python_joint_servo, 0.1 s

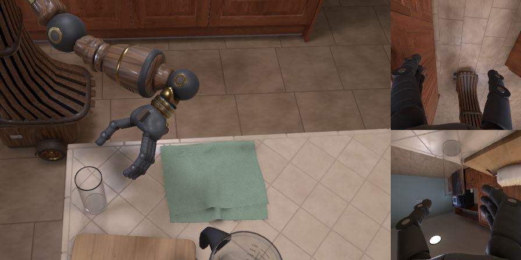R joints 42 46 45 -32 -112 4, 380 -813 1054, -71 -55 -44, 62 -79 0, 100, tips 0 -60 145, 23 58 147, 0 58 147, -23 58 147. L joints 51 0 60 0 -111 90, 699 237 974, 0 0 -100, 0 -100 0, 126, tips 0 76 145, 23 -74 147, 0 -74 147, -23 -74 147. Torso joints 800. Camera 449 -1381 2036, 11 54 -84, 99 -10 6
right.servo_j([0.727, 0.803, 0.786, -0.555, -1.951, 0.066])
right.gripper.move(0.100)
right.move_thumb(0.000, -0.060, 0.145)
right.move_index(0.023, 0.058, 0.147)
right.move_middle(0.000, 0.058, 0.147)
right.move_ring(-0.023, 0.058, 0.147)
left.servo_j([0.893, 0.000, 1.050, 0.000, -1.943, 1.570])
left.gripper.move(0.126)
left.move_thumb(0.000, 0.076, 0.145)
left.move_index(0.023, -0.074, 0.147)
left.move_middle(0.000, -0.074, 0.147)
left.move_ring(-0.023, -0.074, 0.147)
torso.move(0.800)

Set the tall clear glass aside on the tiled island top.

right.servo_j([0.790, 0.812, 0.630, -0.573, -1.907, 0.131])
left.servo_j([0.892, 0.000, 1.054, 0.000, -1.945, 1.570])
